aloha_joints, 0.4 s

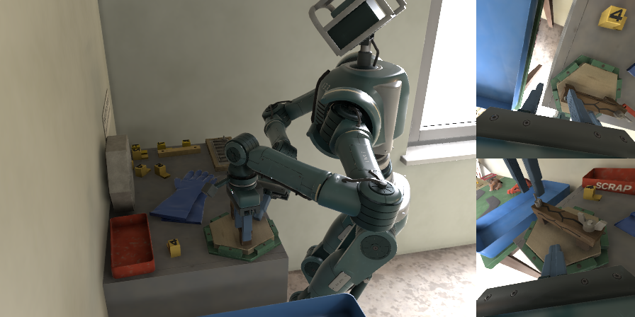R joints 62 -12 -98 99 -153 46 -135, 244 310 39, 13 83 -55, 99 -15 0, 0. L joints 108 114 -100 129 -92 100 -128, 236 459 95, 0 0 -100, 59 -81 0, 47. Torso joints 415. Base. Camera -54 1307 716, 30 -85 -44, -94 -33 -1
[1.892, 1.998, -1.751, 2.259, -1.602, 1.742, -2.238, 0.43, 1.087, -0.205, -1.708, 1.730, -2.679, 0.807, -2.356, 0.00, 0.415, 0.000, 0.000, 0.000]

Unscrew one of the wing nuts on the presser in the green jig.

[1.831, 2.062, -1.702, 2.387, -1.583, 1.731, -2.460, 0.42, 1.085, -0.208, -1.718, 1.713, -2.669, 0.807, -2.360, 0.00, 0.416, 0.000, 0.000, 0.000]
